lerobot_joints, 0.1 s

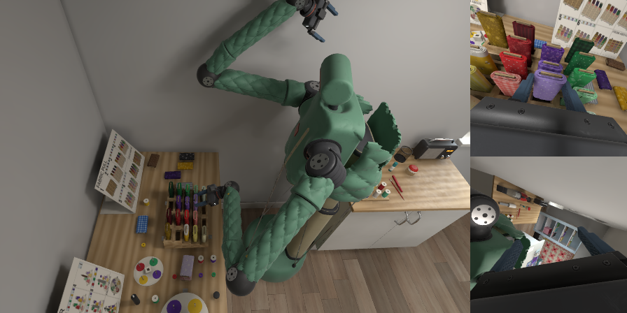R joints 94 -5 3 133 11 75 54, 113 -289 966, -82 -23 -52, -30 -60 74, 110. L joints 49 47 -96 127 -15 -88 101, 614 163 146, 85 13 -50, 15 -99 0, 55. Torso joints 902. Base. Camera 485 950 1462, -3 -65 -76, -99 -7 10
{"right_j1.pos": 94.1, "right_j2.pos": -4.5, "right_j3.pos": 2.8, "right_j4.pos": 132.6, "right_j5.pos": 10.7, "right_j6.pos": 75.4, "right_j7.pos": 53.7, "right_grip.pos": 100, "left_j1.pos": 48.6, "left_j2.pos": 47.5, "left_j3.pos": -95.7, "left_j4.pos": 127.1, "left_j5.pos": -15.0, "left_j6.pos": -88.5, "left_j7.pos": 100.7, "left_grip.pos": 50, "t1.pos": 901.8, "forward.pos": 0.0, "left.pos": 0.0, "turn_left.pos": 0.0}

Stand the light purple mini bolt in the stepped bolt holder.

{"right_j1.pos": 94.2, "right_j2.pos": -4.5, "right_j3.pos": 2.8, "right_j4.pos": 132.5, "right_j5.pos": 10.7, "right_j6.pos": 75.4, "right_j7.pos": 53.7, "right_grip.pos": 100, "left_j1.pos": 48.1, "left_j2.pos": 47.0, "left_j3.pos": -96.7, "left_j4.pos": 125.5, "left_j5.pos": -16.1, "left_j6.pos": -87.6, "left_j7.pos": 101.9, "left_grip.pos": 41, "t1.pos": 900.4, "forward.pos": 0.0, "left.pos": 0.0, "turn_left.pos": 0.0}
